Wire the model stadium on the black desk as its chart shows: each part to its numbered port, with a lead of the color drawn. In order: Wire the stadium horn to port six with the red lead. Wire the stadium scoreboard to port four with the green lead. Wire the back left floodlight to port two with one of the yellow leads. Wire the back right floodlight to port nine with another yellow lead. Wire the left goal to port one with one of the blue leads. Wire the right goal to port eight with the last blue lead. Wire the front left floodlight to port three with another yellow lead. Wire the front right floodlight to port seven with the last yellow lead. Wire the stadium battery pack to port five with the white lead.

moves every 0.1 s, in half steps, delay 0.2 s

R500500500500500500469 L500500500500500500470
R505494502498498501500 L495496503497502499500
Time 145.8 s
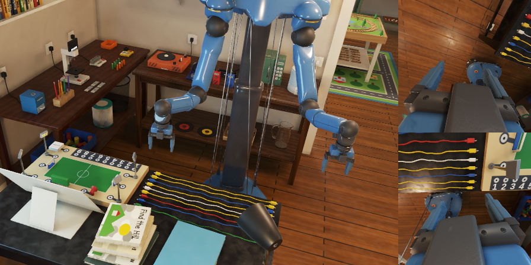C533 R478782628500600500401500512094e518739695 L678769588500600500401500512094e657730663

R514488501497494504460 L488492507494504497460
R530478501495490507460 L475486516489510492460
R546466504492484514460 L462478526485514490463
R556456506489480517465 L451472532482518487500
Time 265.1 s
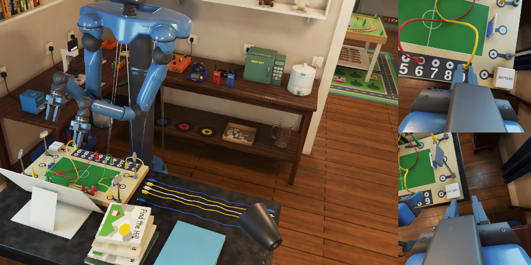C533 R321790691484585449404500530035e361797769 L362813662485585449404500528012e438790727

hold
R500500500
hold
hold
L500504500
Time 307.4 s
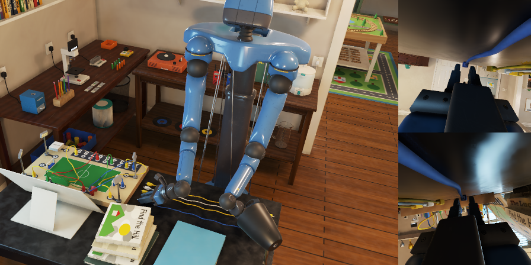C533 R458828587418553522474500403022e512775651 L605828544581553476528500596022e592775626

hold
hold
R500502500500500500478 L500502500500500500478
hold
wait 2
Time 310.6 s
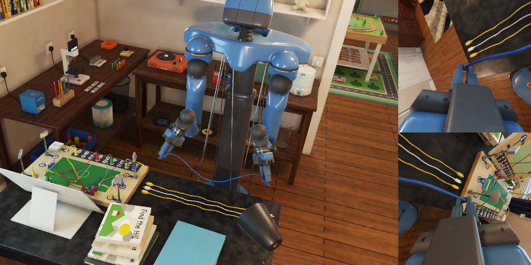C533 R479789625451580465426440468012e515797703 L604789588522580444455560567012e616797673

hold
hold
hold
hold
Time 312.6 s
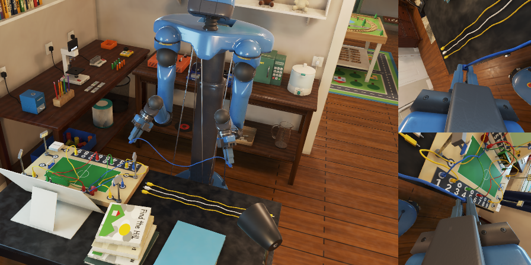C533 R436789655451580465426441468012e472797733 L561789619523580444455560566012e574797704

B500492500
B500483500
B500475500
B500467500
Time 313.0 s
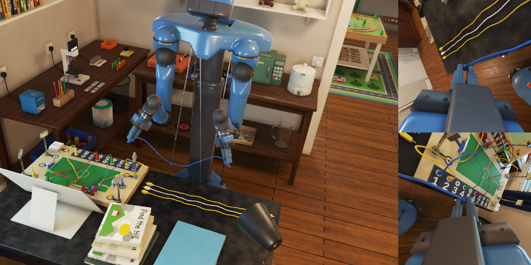C533 R434789655450579465427440467012e469797735 L559790619522580444455559567012e570797705

B500460500
B500454500
B500450500
B500446500
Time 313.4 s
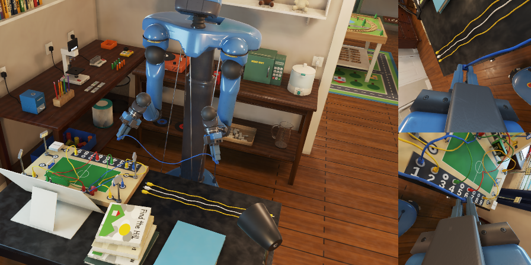C533 R416789660451580465427440468012e452797739 L541789624523580444455560567012e554797710

B500443500
B500440500
B500439500
B500440500
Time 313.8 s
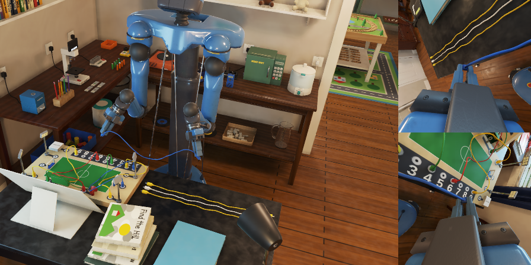C533 R392789667451580465427440468012e428797746 L517789631523580444455560567012e530797717

B500442500
R502498499 B500445499
B500449499
B500453500
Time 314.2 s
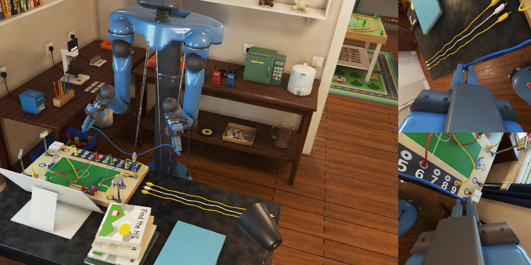C533 R367789675451580465426440468012e403797753 L492789638523580444455560567012e505797724

B500459500
B500466500
B500473500
B500481500
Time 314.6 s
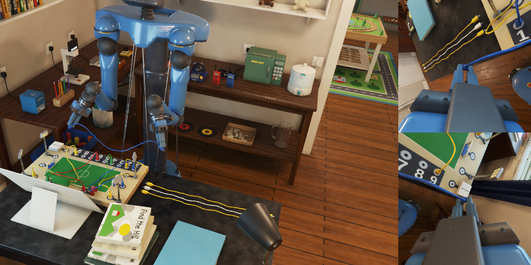C533 R349790680451580465426441468012e386797758 L474789644523580444455560567012e487797729

B500489500
hold
hold
hold
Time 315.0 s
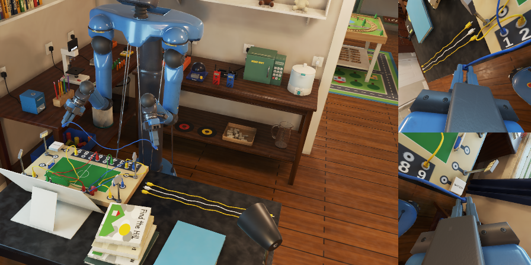C533 R344789681451580465426441468012e380797760 L469789645523580444455560567012e482797731

hold
hold
R492494500498504499500 L490494501499498502500
R487486498493508496500 L484488501496496509500
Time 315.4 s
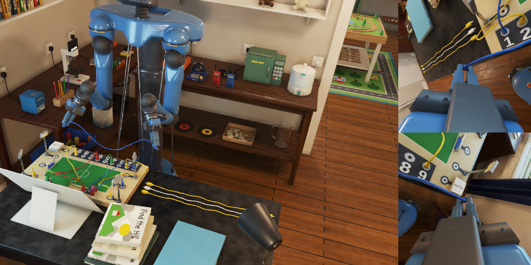C533 R344789681451580465427440468012e381797760 L470789645523580444455560567012e482797730

R478474496488514493500 L472478498492494517500
R467466495483520492500 L460472497488492522500
R463464494479522492500 L454468499487490527500
R462462492477524492500 L452466499487490529500
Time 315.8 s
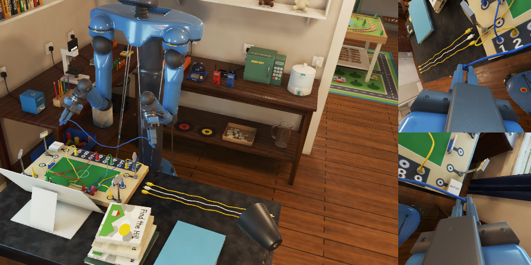C533 R339784680451579463421442481012e379796756 L464785645517579440446558561012e480797728

R469468486479524492500 L453466495489490528500
R476476476480522489500 L455470490491490528500
R484484461482524487500 L462480478495490526500
R490492451483524484500 L465488464501488527500
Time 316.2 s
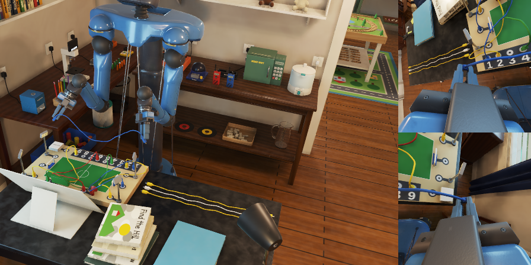C533 R332778677449576459416446504012e376795749 L453778644505576435430549551012e477796724

R495496445485524484500 L466492456503486526500
R496498443485524484500 L466496454505486526500
R496498443487526483500 L466502462508486527500
R496498445486526481500 L463508473512486526500
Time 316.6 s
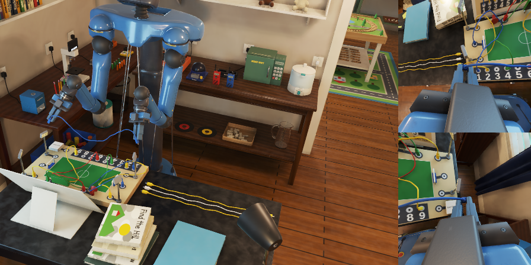C533 R331776665451577460413459527012e373792739 L445776635497577437417533544012e472793715

R495496445486526481500 L459520489513486523500
R495496445489526482500 L456530500514484521500
R498500449491524482500 L454532507514484519500
R503506451491524482500 L457530510513486517500
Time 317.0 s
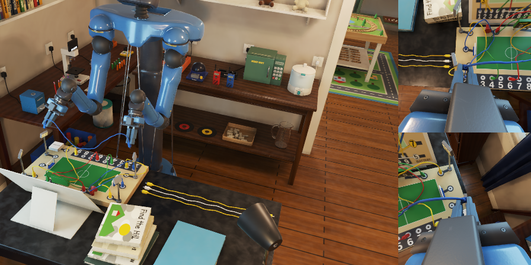C533 R330776653454580462416474548012e371787728 L437781631490582444408513536012e470792711

R508514456491526484500 L469524509510490514500
R511522459491526484500 L481514506507494510500
R515528460489524484500 L492506502
R515534460488522487500
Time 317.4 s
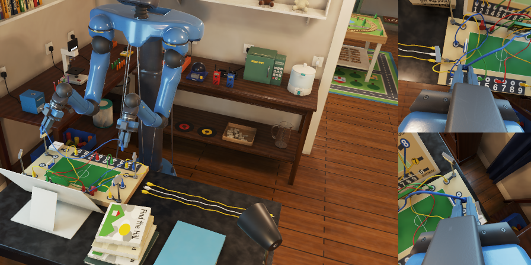C533 R331779643458584466425489565012e370784721 L429786633485585449404501529012e469792711

R511544466491518490500
R505556474494512493500
R496570487494506495500
R486578496498502499500
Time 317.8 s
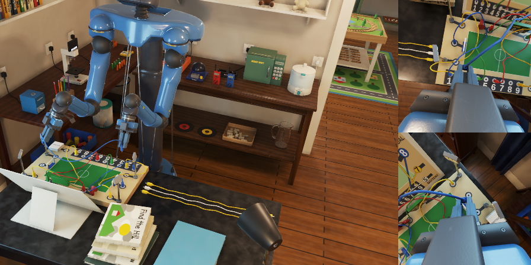C533 R333789635460585466434499575012e371783720 L429786633485585450404500528012e469792711

R476580503
R471574506
R474560505
R487544504
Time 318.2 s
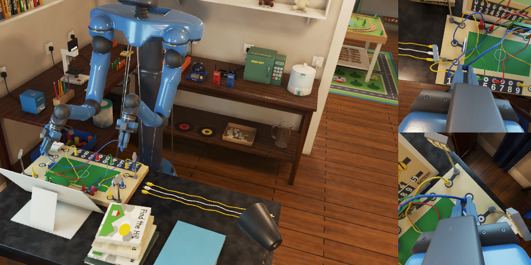C533 R328807635460585466435500576012e371787726 L429786633485585450404500529012e469792711

R494528502
R498514501
hold
hold
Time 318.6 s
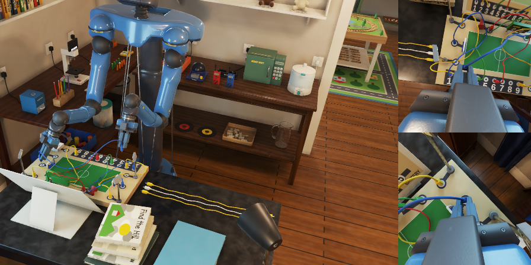C533 R326814635460585466435500576012e371788729 L429786633485585450404500529012e469792711

hold
R500500500
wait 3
R501504502
R501510502
R500514500
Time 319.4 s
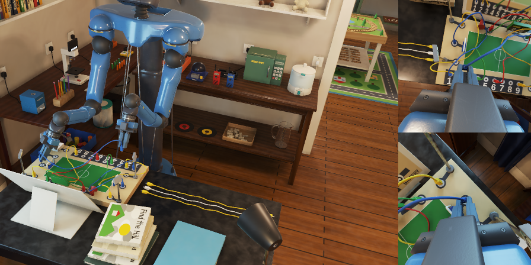C533 R326814635460585466435500576012e371788729 L429786633485585450404500529012e469792711

R500514500
R501516502
R500516500
R500516500
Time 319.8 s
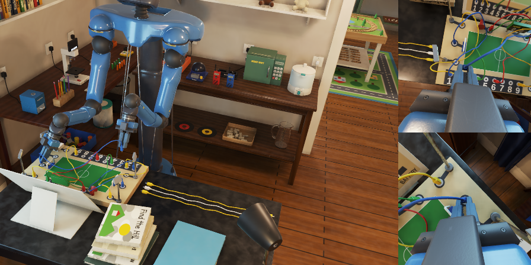C533 R326817635460585466435500576012e371788730 L429786633485585450404500529012e469792711

R498522501
R498526501
R498526501
R498526501 L497502497500498500500
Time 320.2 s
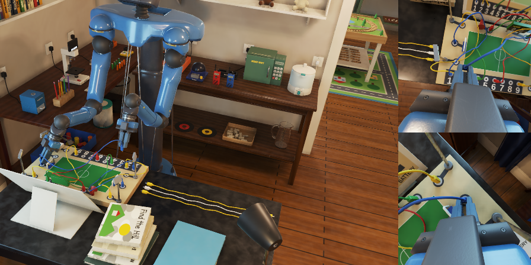C533 R327819635459584465435500576012e371789731 L430786633485585449404500529012e469792711

hold
hold
R498514501
R498508501
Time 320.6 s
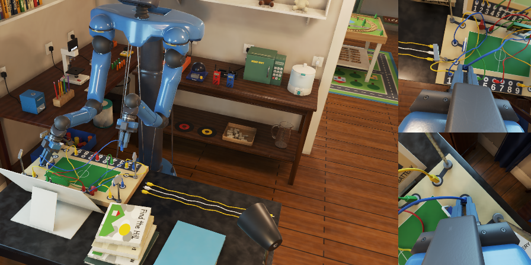C533 R327820635459584464435500576012e371789731 L429786633485585449404500528012e469792711

R498502501
R498498501
R498496501
hold
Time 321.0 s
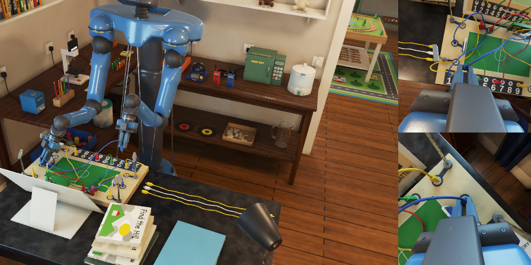C533 R327820635460585465435500576012e371789730 L429786633485585449404500528012e469792711

hold
R498496501500502500510
hold
hold
hold
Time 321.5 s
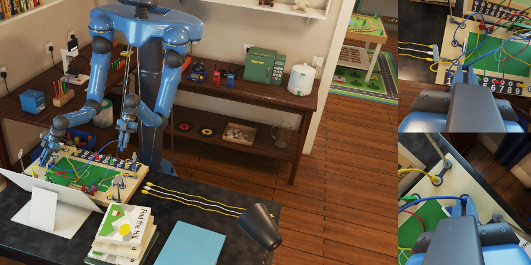C533 R327820635460585466435500576012e371789730 L429786633485585449404500528012e469792711

hold
hold
R503498503
R507490504
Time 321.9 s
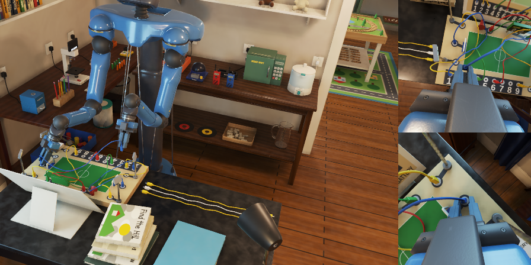C533 R326819635460585466435500576022e371788730 L429786633485585449404500528012e469792711

R511474509 L495500504
R517456514 L486502508
R525446522500500500508 L472506517
R535442527 L453510526
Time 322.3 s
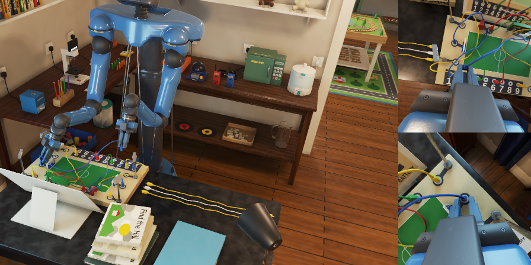C533 R328815637460585466435500576022e372789731 L428786633485585449404500528012e468792712

R547442532500498500513 L441512532
R557444540500494500500 L433514536500502500500
R558450548500490500500 L431516537
R546460557500484500500 L433514536
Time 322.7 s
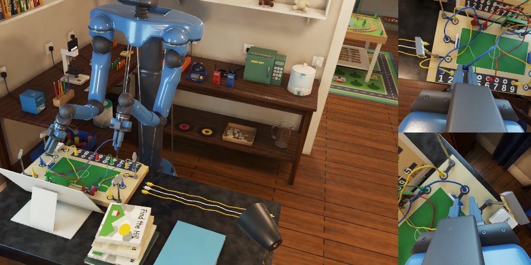C533 R337803643460585465434500575035e375790734 L417789639486585449404500528012e465792715

R530472566500478500500 L433514536
R517482572502476499500 L432516538
R507488575502476499500 L432516538
R503492576500478500500 L431514537
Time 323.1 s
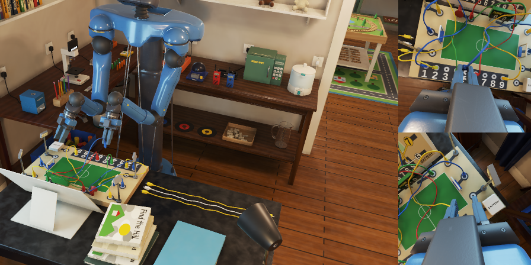C533 R346795656465585460425500566035e377794744 L403792647485585449404500528012e459791717

R498492573500478500500 L431514537
R490492567500476500500 L433516536
R473492558501476502500 L437520533
R453494545501478502500 L443528525
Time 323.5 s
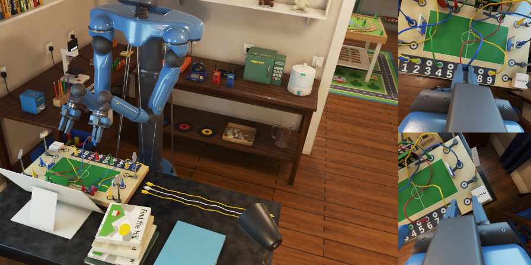C533 R346792672473584454414501552035e378797758 L387796655485585449404500528012e453789719

R439496534500478500500 L450542515
R436496531500478500500 L461554503
R445496526500482500500 L473554500
R461496517501488502500 L485546498
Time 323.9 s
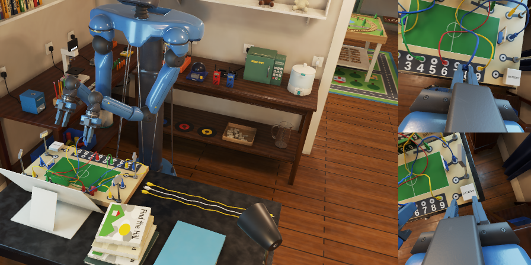C533 R335791682481584449407500536035e377797760 L375804660485585449404500528012e449788720

R480498510501494502500 L494532500
R493498504 L500520500
L500510500
hold
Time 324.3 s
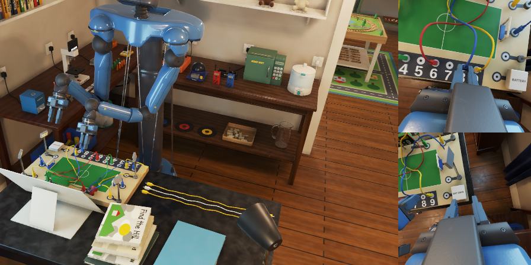C533 R328791685485584448404500528035e375797759 L372813659485585449404500528012e450789721

hold
hold
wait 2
L500504500
L500510500
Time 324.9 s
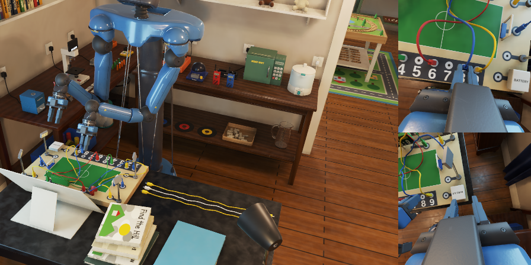C533 R328791685485584448404500528035e375797759 L372814659485585449404500529012e450789721

L500514500
L500514500
L500516500
L500516500
